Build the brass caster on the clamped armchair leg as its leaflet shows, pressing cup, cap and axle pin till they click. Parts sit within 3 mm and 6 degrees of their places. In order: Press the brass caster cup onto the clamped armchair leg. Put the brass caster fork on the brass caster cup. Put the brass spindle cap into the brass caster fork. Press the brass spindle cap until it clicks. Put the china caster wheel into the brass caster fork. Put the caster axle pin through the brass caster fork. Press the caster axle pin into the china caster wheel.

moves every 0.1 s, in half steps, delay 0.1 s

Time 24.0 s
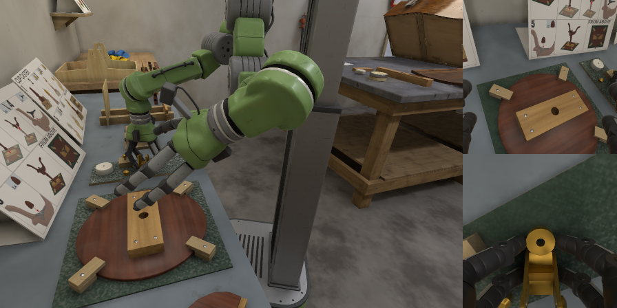C529 R434614441500600500599500488026t518481647i518522647m482523647r482479647e492527486 L468557346423558525516478596126t518574647i518426647m482426647r482574647e512533406

Rt500505498i500495499m500494498r500506498
Rt500513495i500487495m500486495r500515494
Rt500519493i500480492m500478492r500524491
Rt500518493i500478491m500476491r500525490
R500500502500500500500
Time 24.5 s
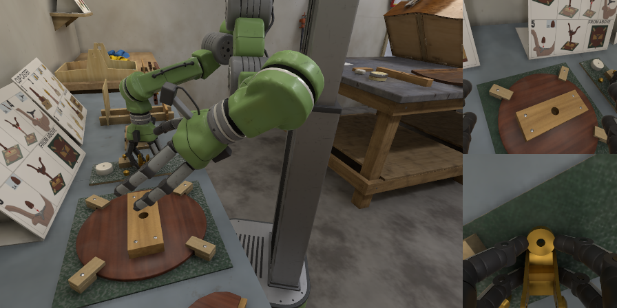C529 R434614441500600500599500488022t518483646i518521646m482521646r482481646e492527486 L468557346423558525516478596126t518574647i518426647m482426647r482574647e512533406

Ri500477491
R502496502r500523491
R502482502
R498462504500502500500
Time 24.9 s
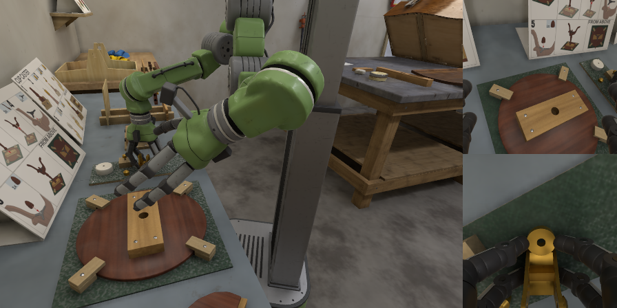C529 R434614442500600500599500488022t518483646i518521646m482521646r482481646e492527486 L468557346423558525516478596126t518574647i518426647m482426647r482574647e512533406

R494438515500516500500
R491420529500532500500
R488418541500550500500
R485428548500566498500
